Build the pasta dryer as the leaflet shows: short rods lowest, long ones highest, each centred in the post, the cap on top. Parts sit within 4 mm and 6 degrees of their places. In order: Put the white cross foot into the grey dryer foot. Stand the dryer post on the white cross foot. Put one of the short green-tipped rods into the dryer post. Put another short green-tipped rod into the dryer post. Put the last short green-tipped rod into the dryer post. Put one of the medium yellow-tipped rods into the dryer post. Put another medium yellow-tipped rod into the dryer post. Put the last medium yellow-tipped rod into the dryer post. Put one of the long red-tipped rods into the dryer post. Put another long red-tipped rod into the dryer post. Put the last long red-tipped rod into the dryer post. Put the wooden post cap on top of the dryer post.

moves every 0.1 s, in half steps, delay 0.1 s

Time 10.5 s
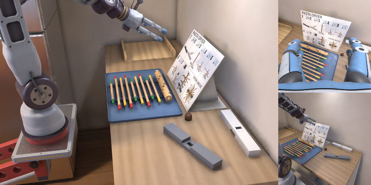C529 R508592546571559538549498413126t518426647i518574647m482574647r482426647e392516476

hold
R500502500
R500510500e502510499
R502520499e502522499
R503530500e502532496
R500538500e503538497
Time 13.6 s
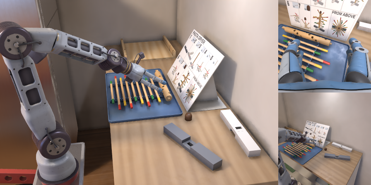C529 R508651546571559538549498413126t518426647i518574647m482574647r482426647e393574475

hold
R509502492496500501500t500501500
R523504484490500503500t500504500i500496500m500496500r500504500
R544506469478500505500t500507500i500493500m500493500r500507500
R566508451468500508500t500510500i500490500m500490500r500510500
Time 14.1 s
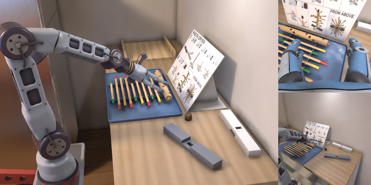C529 R512651544570562535549494413126t518429647i518571647m482571647r482429647e394575476

R581510435459498510500t500510500i500489500m500489500r500511500
R592510426456494510500t500509500i500489500m500489500r500511500
R597512422459488510500t500506500i500489500m500489500r500511500
R596510421462484511500t500505500i500489500m500489500r500511500
R593508418463478512500t500505500i500489500m500489500r500511500
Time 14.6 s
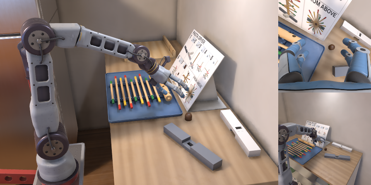C529 R534654525561578514556469424097t518442647i518555647m482555647r482445647e410575485

R593508418466474512500t500507500i500489500m500489500r500511500
R593510418469470513500t500508500i500489500m500489500r500511500
R590512418472466513500t500508500i500496500m500496500r500504500
R589512416475462513500t500508500i500496500m500496500r500504500
R590512415476460515500t500509500i500497500m500497500r500503500
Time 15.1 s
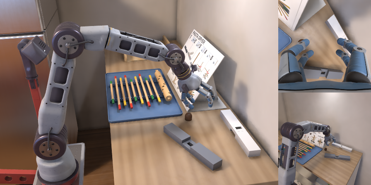C529 R559657502548588506579460453073t518453647i518542647m482542647r482458647e435580487

R589510413477456519500t500500499i500494499m500494499r500506499
R584510413478454521500t500509499i500480497m500480497r500520497
R578512415481456521500t500501500i500500499m500500499r500500499
R570514424484458521500t500503500i500504500m500504500r500496500
R555522444488468517500i500510501m500510501r500490501
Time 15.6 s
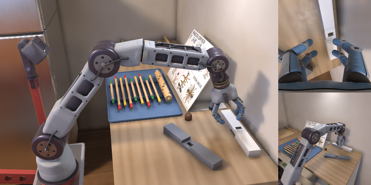C529 R581660479528596504596472497054t518461647i518531646m482531646r482469646e466595481

R542528466492478509500
R527528483495490504500
R516526494
R506516501
R501506502
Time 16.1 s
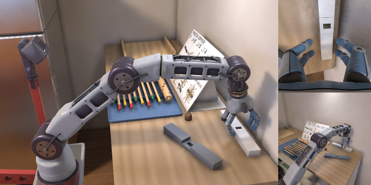C529 R589667472520598503597479511062t518461646i518539646m482539646r482461646e482610477

hold
R500500500500498500500
R500500500
hold
R501502502t500502500i500498500m500498500r500502500
R506510501t500501500i500499500m500499500r500501500
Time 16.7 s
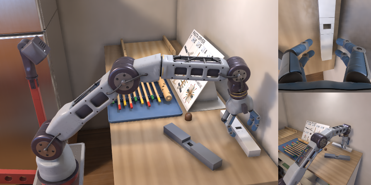C529 R589667472520598503597479512062t518461646i518539646m482539646r482461646e482610477

R513522500497502500500t500507499i500489499m500489499r500511499
R517540499t500501500i500499500m500499500r500501500
R518552500t500503500i500497500m500497500r500503500
R513548500t500500501i500502501m500502501r500498501
R504532499499500498500
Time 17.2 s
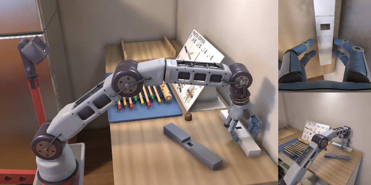C529 R592675472520598501597480511054t518464646i518534646m482534646r482466646e485614477

R500516500
hold
hold
R500504500t500502500i500498500m500498500r500502500
R500506500t500505500i500495500m500495500r500505500
Rt500505500i500495500m500495500r500505500
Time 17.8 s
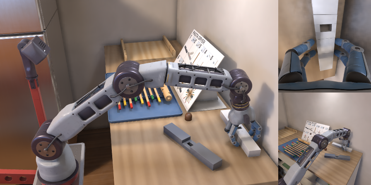C529 R592679472521598501597479512052t518466647i518534647m482534647r482466647e486614477

Rt500505500i500494500m500494500r500505500
Rt500505500i500499500m500499500r500506500
Rt500505500r500506500
Rt500501500r500502500
Rt500509498i500483496m500483496r500514496
Rt500519493i500468489m500468489r500527489
Rt500527489i500459482m500459482r500537482
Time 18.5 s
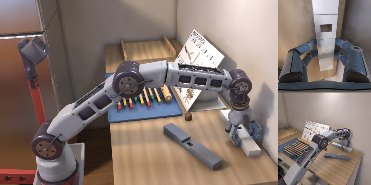C529 R592679472521598501597479512043t518472647i518531647m482531647r482473647e486614477

Ri500461483m500461483r500536483
Rt500525490r500536484
R500498500
R497490500
R493476498
R487452497
R483438498
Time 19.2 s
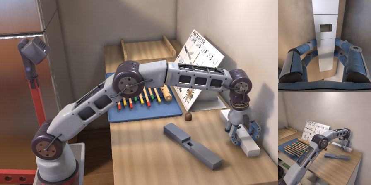C529 R592678472520598501597480511040t518474646i518529646m482529646r482474646e485613477

R483440498
R489456499m500464485
R494474499
hold
hold
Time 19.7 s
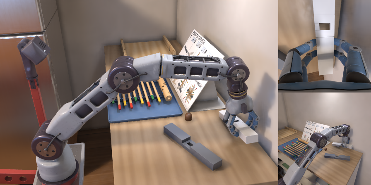C529 R589667472521598500597479512039t518474646i518529647m482528645r482474646e482609477

R499502498508500504500
R495510497514500504500
R493522495518500506500
R491528495522500508500
R491536492525502511500
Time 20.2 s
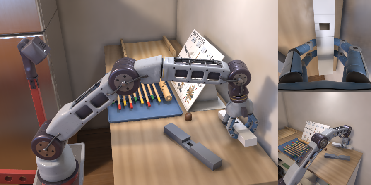C529 R588670471518598506598481510039t518474646i518529647m482528645r482474646e483611475

R489532493525502511500
R492526496520500509500
R495516497512500505500
R496506498508500504500
R499500498
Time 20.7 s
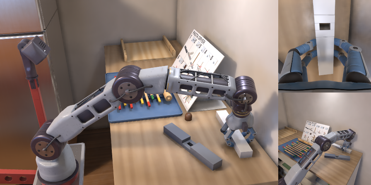C529 R586679471510597522599488507039t518474646i518529647m482528645r482474646e486616470

R499500498503500500500
hold
hold
R500502500502500499500t500519493i500470489m500472491r500528490
Rt500507498i500489497m500490498r500510497
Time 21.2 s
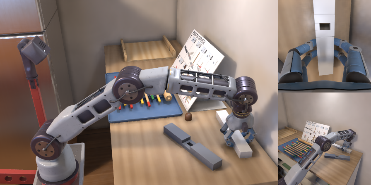C529 R586679471510597523599489507039t518474646i518529647m482528645r482474646e486616470

Rt500499500i500501500m500500501r500500501
R500502500503500500500
Rt500499500m500500499r500499500
Rt500499500i500500499m500500499r500499500
R501506502498500504500t500497500i500502500m500502499r500497500
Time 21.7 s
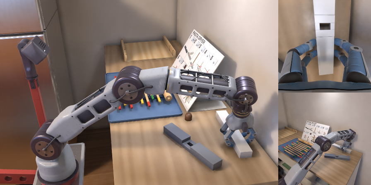C529 R585679470510597523599489507044t518472646i518531647m482531646r482472646e486616470

R503508503495500509500t500493500i500505499m500505500r500493500
R504508505493498514500i500505500m500506501r500491501
R502506506493498514500i500502500m500504501r500490501
R501506504495500509500m500500501r500491501
Rr500492501
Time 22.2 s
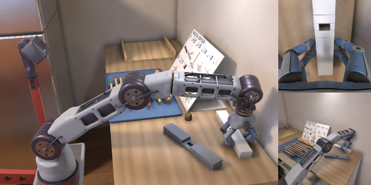C529 R586680471501598518600497508055t518465646i518536646m482536646r482468646e492623471

Rr500493501
hold
Rt500501501i500498500m500498500r500498501
R500502500t500504501i500495500m500495500r500504501
R502500499m500495500
Rt500505500i500495500m500495500r500505500
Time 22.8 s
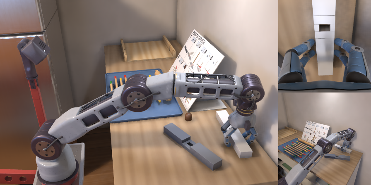C529 R586680471499598517600499507050t518467647i518533647m482533647r482464647e493625472

Rt500506500i500495500m500494500r500505500
Rt500506500i500495500m500494500r500505500
Rt500502500i500499500m500499500r500505500
Rt500500499i500501500r500505500
Rr500505500
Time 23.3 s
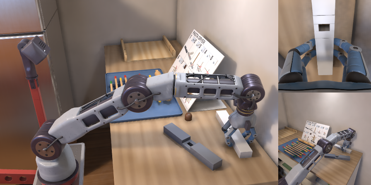C529 R586680471500598517600499507043t518471647i518530647m482530647r482470647e493625471

Rr500505500
Ri500499500r500502500
Rt500510498i500485496m500484496r500514496
R501502502t500520494i500471490m500470490r500528490
R501500502t500527490i500462484m500461483r500538483
R500494500
R498486501
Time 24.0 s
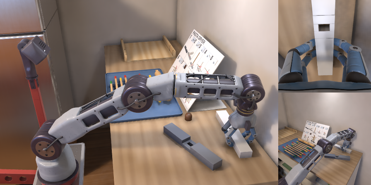C529 R586680471499598517600499507039t518473646i518528646m482527647r482473646e493625471

R497470500
R496454501
R494450499
R496446498
R496458498
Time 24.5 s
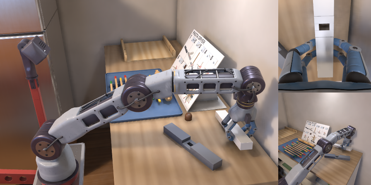C529 R585671471500599516600499507039t518473646i518528646m482527646r482473646e493625472

R497474500
R497484500
hold
hold
hold
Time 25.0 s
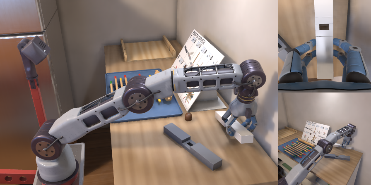C529 R585667471500599516600499507039t518473646i518528646m482527646r482473646e494626472

R493492498502504499500
R485490494500508500500
R471486487500514500500
R459486482498520501500
R441478479494528499500
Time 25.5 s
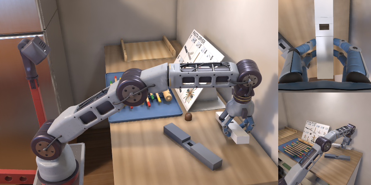C529 R581666469501599514600499499039t518473646i518528646m482527646r482473646e489619472

R430478478493534501500
R422476478494538502500
R424482480494540502500
R426484483497540503500
R428486485498540501500
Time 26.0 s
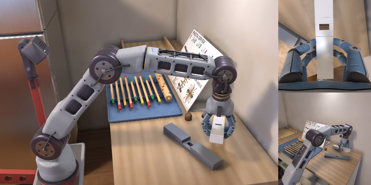C529 R561663463503600506594499466039t518473646i518528646m482527646r482473646e468597473

R427490487502542499500
R430492491504542499500
R431498492504540499500
R434500495506540498500
R439500499506538495500
